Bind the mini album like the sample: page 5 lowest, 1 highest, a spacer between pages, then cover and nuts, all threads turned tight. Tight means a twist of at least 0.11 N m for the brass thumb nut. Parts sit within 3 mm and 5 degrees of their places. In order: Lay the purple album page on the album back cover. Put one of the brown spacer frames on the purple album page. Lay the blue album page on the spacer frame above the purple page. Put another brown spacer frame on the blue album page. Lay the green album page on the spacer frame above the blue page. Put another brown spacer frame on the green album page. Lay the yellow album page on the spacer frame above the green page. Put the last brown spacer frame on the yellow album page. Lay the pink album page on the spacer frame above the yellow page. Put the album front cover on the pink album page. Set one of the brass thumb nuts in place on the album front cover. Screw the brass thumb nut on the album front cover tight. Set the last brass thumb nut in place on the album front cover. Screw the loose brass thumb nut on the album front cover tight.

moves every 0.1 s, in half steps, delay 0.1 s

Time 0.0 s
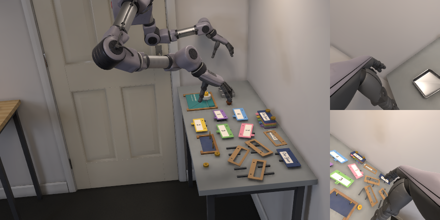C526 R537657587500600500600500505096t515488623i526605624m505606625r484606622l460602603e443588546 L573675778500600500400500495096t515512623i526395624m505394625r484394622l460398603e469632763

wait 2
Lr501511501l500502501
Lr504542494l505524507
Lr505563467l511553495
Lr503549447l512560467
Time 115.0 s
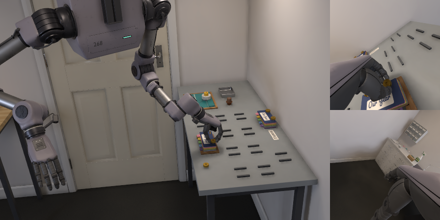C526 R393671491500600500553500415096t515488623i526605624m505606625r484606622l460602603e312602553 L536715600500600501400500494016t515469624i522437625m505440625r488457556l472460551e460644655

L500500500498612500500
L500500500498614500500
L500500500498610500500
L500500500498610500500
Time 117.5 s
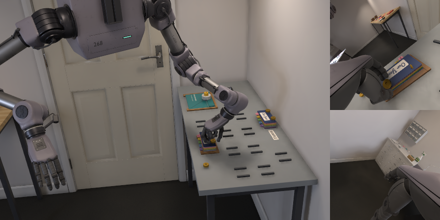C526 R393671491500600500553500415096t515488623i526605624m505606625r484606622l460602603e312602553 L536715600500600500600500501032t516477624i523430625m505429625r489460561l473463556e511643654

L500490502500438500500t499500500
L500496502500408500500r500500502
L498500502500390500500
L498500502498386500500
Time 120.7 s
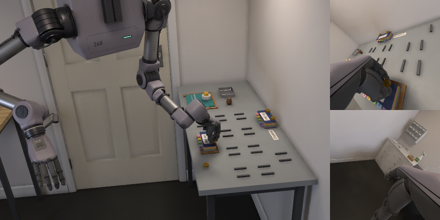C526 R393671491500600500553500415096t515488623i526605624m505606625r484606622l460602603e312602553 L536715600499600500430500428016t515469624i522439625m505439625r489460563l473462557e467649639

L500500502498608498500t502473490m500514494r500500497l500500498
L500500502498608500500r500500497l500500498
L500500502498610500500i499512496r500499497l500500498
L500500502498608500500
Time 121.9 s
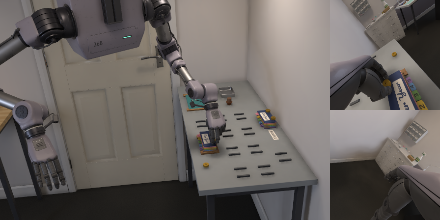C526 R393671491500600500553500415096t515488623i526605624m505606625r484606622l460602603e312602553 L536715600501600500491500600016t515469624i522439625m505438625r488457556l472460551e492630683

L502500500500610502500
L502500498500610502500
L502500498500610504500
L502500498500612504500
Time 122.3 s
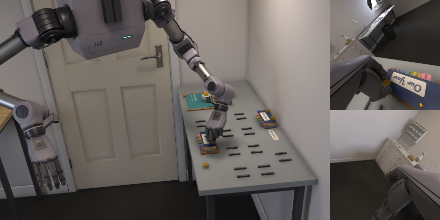C526 R393671492500600500553500415096t515488623i526605624m505606625r484606622l460602603e312602553 L536715600501600500562499578016t515469624i522439625m505438625r488457555l472460551e512628678

L502500498500610502500
L502500498500610500500
L502498496502588502500t501486496i500506498m500507497
L502498496502548502500t501500500i500500501m500501500
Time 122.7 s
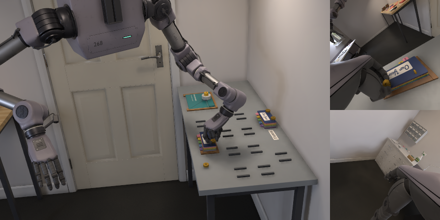C526 R393671491500600500553500415096t515488623i526605624m505606625r484606622l460602603e312602553 L536715600501600499599499513016t515469624i522439625m505438625r488457555l472460551e513639661

Lt500501500i500499500m500499500
L500500500
L500500500502500500500t499500499i500500499m500499499
Lt500501500i500499500
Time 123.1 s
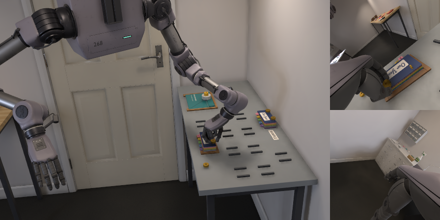C526 R393671491500600500553500415096t515488623i526605624m505606625r484606622l460602603e312602553 L536715600500600499600500501020t515471624i522437625m505437625r488457555l472460551e511642654

Lt500504500i500495500m500495500r500500501
Lt500506500i501493500m500494500r500502505l500501504
Lt500504500i500495500r500501505
L500498500500492500500m500498500r500501505l500501504
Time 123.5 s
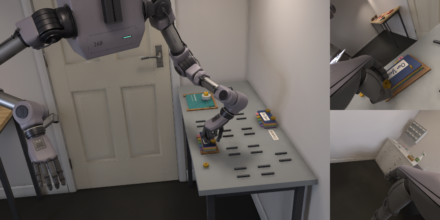C526 R393671491500600500553500415096t515488623i526605624m505606625r484606622l460602603e312602553 L536715600500600500600500501030t515476624i522431625m505431625r488458558l472461553e511642654

L500492500500478500500r500501505l500501504
L500490502500452500500r500501505l500501504
L500494502500418500500r500501504l500501503
L500498502500394500500
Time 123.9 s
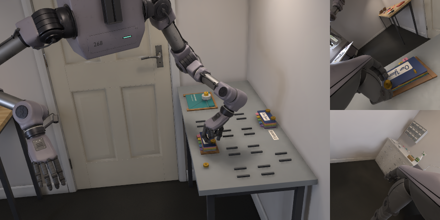C526 R393671491500600500553500415096t515488623i526605624m505606625r484606622l460602603e312602553 L536714600500600500597499524032t515477624i523430625m505430625r489460565l473462558e513640659

L500500502498384500500
L500500500498386500500
L498500500498384500500
L498500500498382500500
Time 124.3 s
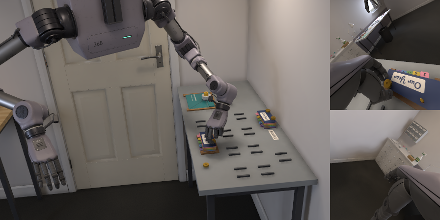C526 R393671491500600500553500415096t515488623i526605624m505606625r484606622l460602603e312602553 L537714600500600501551499586032t515477624i523430625m505430625r489460566l473462559e514628677

L498500498498386498500
L498498498498388498500
L498498498498390498500
L498500500500390498500
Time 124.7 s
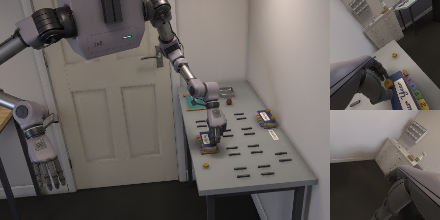C526 R393671491500600500553500415096t515488623i526605624m505606625r484606622l460602603e312602553 L536714600499600501474499597032t515477624i523430625m505430625r489460566l473462559e495629684

L500502498500390498500
L500500498502390496500
L500500498502386496500
L500500498502384498500
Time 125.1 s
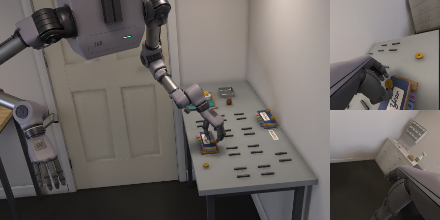C526 R393671491500600500553500415096t515488623i526605624m505606625r484606622l460602603e312602553 L536714600499600500414499551032t515477624i523430625m505430625r489460566l473462559e470636674

L500500498502384498500
L502500498502384498500
L500500498502384498500
L500500500502382500500
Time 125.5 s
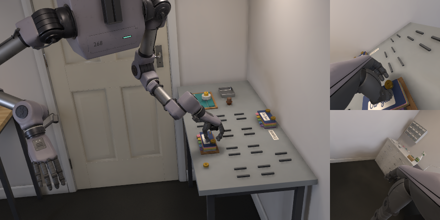C526 R393671491500600500553500415096t515488623i526605624m505606625r484606622l460602603e312602553 L536714600500600499404499473032t515477624i523430625m505430625r489460566l473462559e460643656

L500500500502384500500
L500500500502390502500
L500502498504416502500
L500506500504444502500t500499500i500501500m500502500
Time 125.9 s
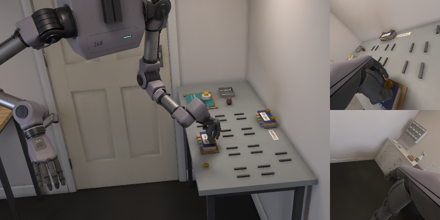C526 R393671491500600500553500415096t515488623i526605624m505606625r484606622l460602603e312602553 L536714600500600498451499413032t515477624i523430625m505430625r489460566l473462559e467650639

L498506500502474502500t500495500i500505500m500505500
L498504500t500492500i499508500m500508500
Lt500490500i499510500m500505500
L500502500500504500500t500502500i500504500m500505500
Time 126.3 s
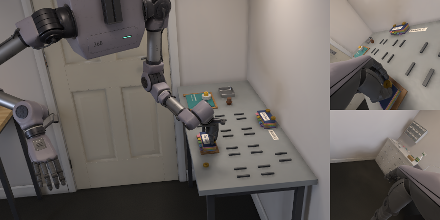C526 R393671491500600500553500415096t515488623i526605624m505606625r484606622l460602603e312602553 L536715600500600500466500406021t515472624i522436625m505436625r489460566l473462559e472651634

L500502502500518500500t500499500i500501500m500501500
L500504500500538500500t501488497i500505498m500505498r500500498l500500499
L500502500500570500500t502476492i499510496m500508496r500500497l500500497
L500502500500594500500t503471489i499513495m500511494r500500497
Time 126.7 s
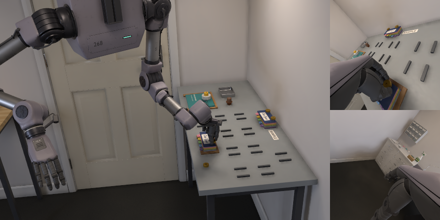C526 R393671491500600500553500415096t515488623i526605624m505606625r484606622l460602603e312602553 L537715600500600500450500414018t515471624i522438625m505439625r489460565l473462558e470650636

L498500502500606498500t503474489r500500497l500500498
L500500502500606498500t503473490i499515495m500512495r500500497l500500498
L500500502500608498500t503474490r500500497l500500498
L500500502498610500500r500500497l500500498
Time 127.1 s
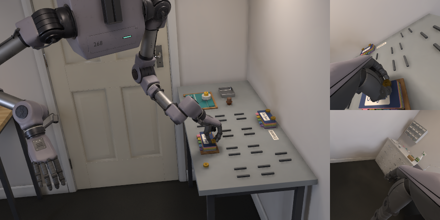C526 R393671491500600500553500415096t515488623i526605624m505606625r484606622l460602603e312602553 L536716600500600501405500469016t515469624i522438625m505440624r489460561l473462555e461646649

L500500502498610500500
L500500502498610500500r500499497l500499498
L500500502498610500500
L502500502498610500500
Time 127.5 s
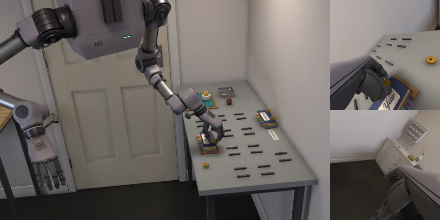C526 R393671491500600500553500415096t515488623i526605624m505606625r484606622l460602603e312602553 L536716600500600501410500544016t515469624i522438625m505440624r488459557l473462553e464639667

L502500502498610500500r500499499l500499499
L500500502498610500500
L500500500500610502500
L500500500500610502500
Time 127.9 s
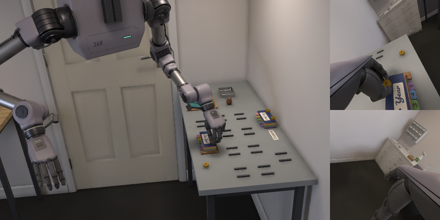C526 R393671491500600500553500415096t515488623i526605624m505606625r484606622l460602603e312602553 L536716600501600500465500594016t516469624i522438625m505440624r488458556l472461552e482632681

L502500500500610502500
L500500500500608502500
L500498500500610502500
L500500500500610504500
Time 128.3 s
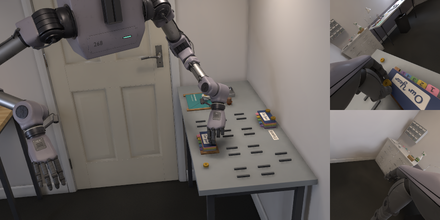C526 R393671491500600500553500415096t515488623i526605624m505606625r484606622l460602603e312602553 L536716600502600500540499592015t516469624i522438625m505440624r488458556l472461552e507627681

L502500500500610504500
L502498500500610502500t501474490r500499500l500499499
L500500500502610502500
L500500498502598502500t500481494i499511497m500508497
